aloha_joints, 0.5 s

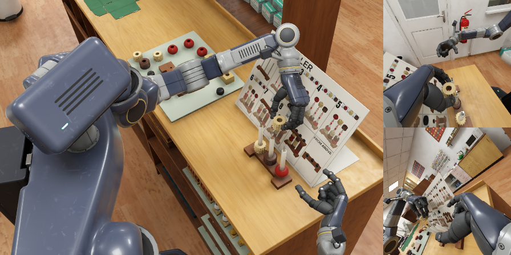R joints 28 35 -51 65 116 -58 -1, 534 29 1022, -36 93 0, 93 36 0, 50, tips 15 3 124, 15 91 125, 6 44 75, -10 40 66, -21 39 60. L joints 42 65 -48 61 94 -107 -35, 497 226 1048, -45 -23 -86, -46 89 1, 35, tips 15 -23 124, 23 -73 125, 6 -73 125, -10 -43 56, -22 -42 51. Torso joints 630. Base. Camera 231 -490 1972, 1 63 -78, 99 -14 -10
[0.739, 1.135, -0.843, 1.069, 1.643, -1.861, -0.617, 0.36, 0.015, -0.023, 0.124, 0.023, -0.073, 0.125, 0.006, -0.073, 0.125, -0.010, -0.043, 0.056, -0.022, -0.042, 0.051, 0.491, 0.607, -0.885, 1.141, 2.032, -1.007, -0.018, 0.52, 0.015, 0.003, 0.124, 0.015, 0.091, 0.125, 0.006, 0.044, 0.075, -0.010, 0.040, 0.066, -0.021, 0.039, 0.060, 0.630, 0.000, 0.000, 0.000]

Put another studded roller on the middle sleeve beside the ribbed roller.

[0.791, 1.030, -0.898, 1.170, 1.610, -1.812, -0.621, 0.21, 0.017, -0.041, 0.120, 0.022, -0.064, 0.123, 0.006, -0.065, 0.123, -0.011, -0.044, 0.055, -0.022, -0.042, 0.051, 0.491, 0.608, -0.885, 1.141, 2.033, -1.007, -0.017, 0.52, 0.015, 0.003, 0.124, 0.016, 0.091, 0.125, 0.006, 0.043, 0.075, -0.010, 0.040, 0.067, -0.021, 0.039, 0.059, 0.629, 0.000, 0.000, 0.000]
